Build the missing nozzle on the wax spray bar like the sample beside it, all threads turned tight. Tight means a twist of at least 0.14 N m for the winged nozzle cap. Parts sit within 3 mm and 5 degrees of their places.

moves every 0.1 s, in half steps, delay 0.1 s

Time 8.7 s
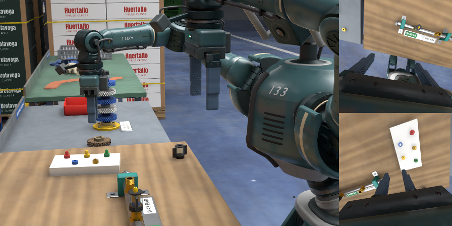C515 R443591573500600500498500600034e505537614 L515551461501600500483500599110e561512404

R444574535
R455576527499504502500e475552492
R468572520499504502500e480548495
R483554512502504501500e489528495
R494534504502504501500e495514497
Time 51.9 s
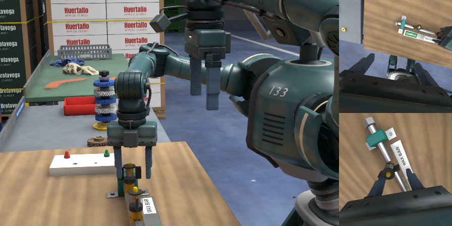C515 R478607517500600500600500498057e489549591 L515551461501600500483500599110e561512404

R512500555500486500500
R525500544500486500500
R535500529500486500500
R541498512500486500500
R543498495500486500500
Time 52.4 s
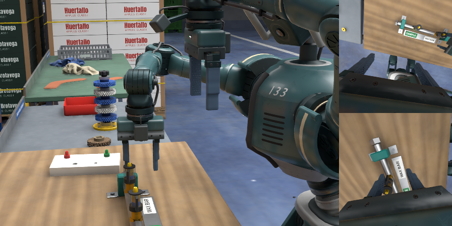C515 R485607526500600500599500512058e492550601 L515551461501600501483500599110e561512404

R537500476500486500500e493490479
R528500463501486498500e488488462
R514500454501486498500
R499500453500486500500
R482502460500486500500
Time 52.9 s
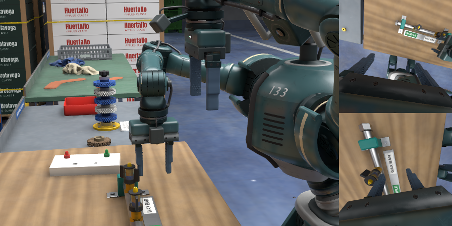C515 R490607517500600500597500525057e489548592 L515551461501600500483500599110e561512404

R468502470500486500500
R459500488500486500500
R455500504499486502500
R457500523499486502500
R462500535500486500500
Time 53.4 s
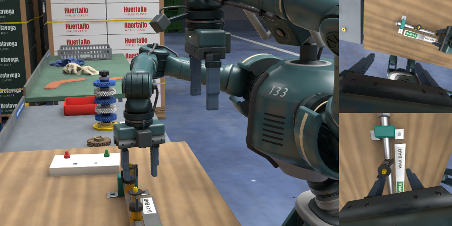C515 R480607515500600500593500538057e488550590 L515551461501600500483500599110e561512404

R472500524
R481502506500494500500
R490502497500472500500
R499500497500446500500
R500498500500418500500
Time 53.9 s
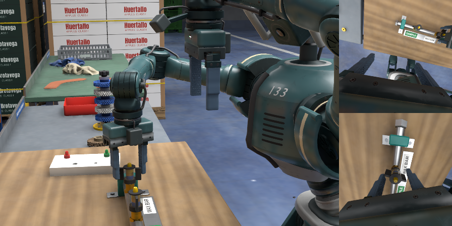C515 R476607518500600500581500559057e489552592 L515551461501600500483500599110e561512404

R500500500500402500500
R500500500500406500500e500502500
R500500500501422498500
R500500500500456500500
R500500500500486500500
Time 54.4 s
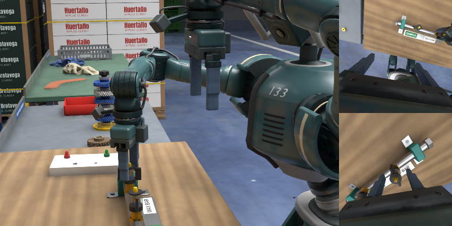C515 R476607518500600500521500598057e488553592 L515551461501600500483500599110e561512404

R500500500500498500500
R500500500500500500488
hold
hold
hold
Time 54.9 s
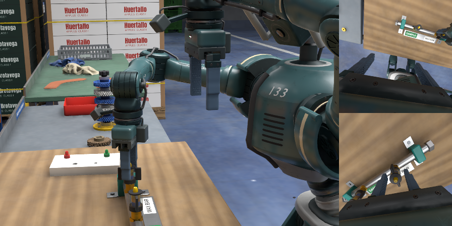C515 R476607518500600500521500598045e488553592 L515551461501600500483500599110e561512404

hold
hold
hold
hold
R500500500500500500469
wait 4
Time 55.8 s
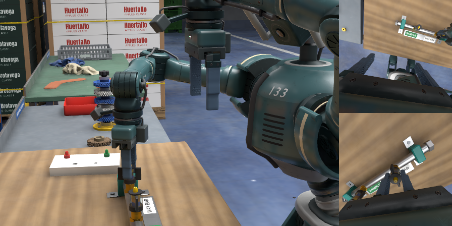C515 R476607518500600500521500598028e489553592 L515551461501600500483500599110e561512404

hold
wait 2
R500500500500522500500
R500500500500548500500
R500500500500572500500
R500500500500586500500
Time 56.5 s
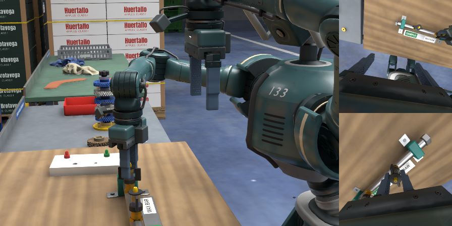C515 R476607518500600500551500586028e489553592 L515551461501600500483500599110e561512404

R500500500500592500500e501490498
R500500500500590500500
R500500500500582500500
R500500500500568500500
R500500500499554502500
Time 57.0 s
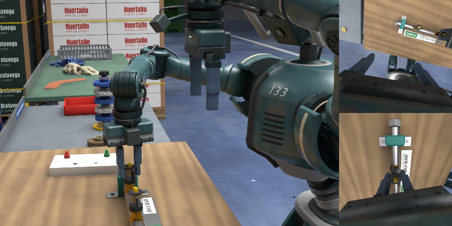C515 R476607518500600500596500526028e489551592 L515551461501600500483500599110e561512404

R500500500499542502500
R500498500500532500500e502488496
R500498500500524500500
R500498500500514500500
R500498500500508500500
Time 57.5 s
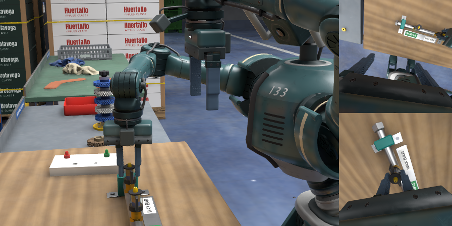C515 R476607518500600500600500500028e489549592 L515551461501600500483500599110e561512404

R500498500500506500500
R500498500500506500500
hold
R500498500500504500500
hold
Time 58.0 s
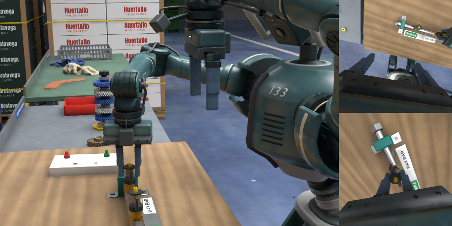C515 R476607518500600500600500497028e489549592 L515551461501600500483500599110e561512404

hold
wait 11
R500496500500502500518
hold
hold
hold
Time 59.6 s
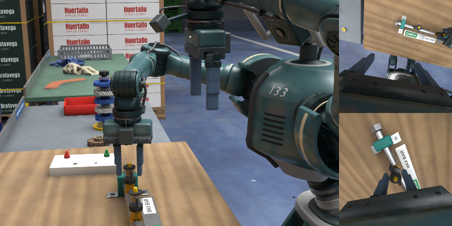C515 R476607518500600500600500496046e489549592 L515551461501600500483500599110e561512404

R500502500
hold
R500492500
R500474500
R503450499
R504424500
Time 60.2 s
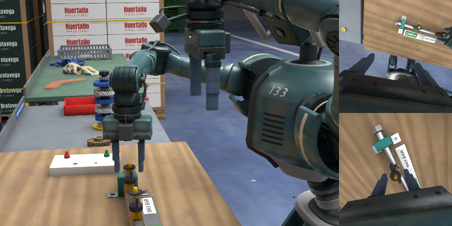C515 R476601518500600500600500495046e490547592 L515551461501600500483500599110e561512404

R511410501
R525410504
R531428505
R527454505
R519476503
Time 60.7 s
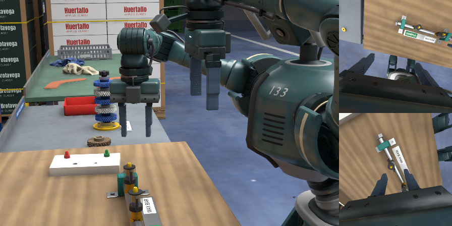C515 R482581519500600500600500496046e493538592 L515551461501600500483500599110e561512404

R510488503
R504496502
hold
R501500498
hold
R500500500
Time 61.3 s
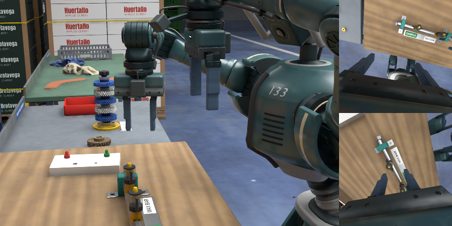C515 R483580519500600500600500496046e493537592 L515551461501600500483500599110e561512404

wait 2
R500502500
hold
R499502502
hold
R500500500
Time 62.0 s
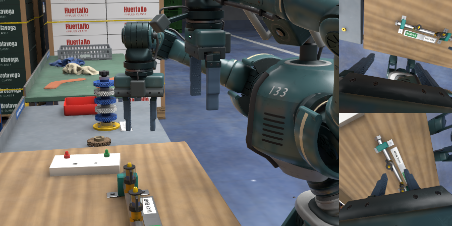C515 R483580519500600500600500496046e493537593 L515551461501600500483500599110e561512404

hold
hold
hold
hold
hold
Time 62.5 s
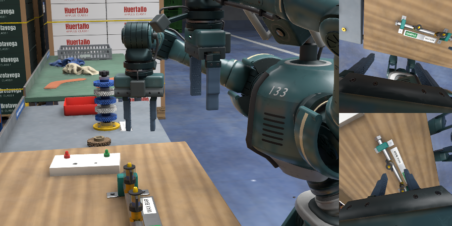C515 R483580519500600500600500496046e493537593 L515551461501600500483500599110e561512404

hold
hold
hold
hold
hold
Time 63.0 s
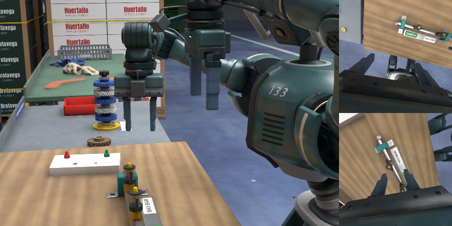C515 R483580519500600500600500496046e493537593 L515551461501600500483500599110e561512404

done
